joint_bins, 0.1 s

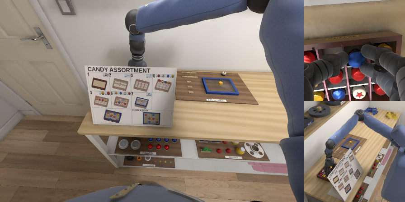R joints 110 7 -109 97 -66 18 95, 717 166 58, 0 9 -100, 7 99 9, 17, tips 0 -20 177, 15 20 178, -15 20 178. Torso joints 521. Base. Camera 135 7 555, 66 8 -75, 11 -99 0

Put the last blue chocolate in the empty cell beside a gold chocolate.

128 128 128 128 128 128 128 6 128 124 130 128 130 129 128 130 129 128 128 128 128
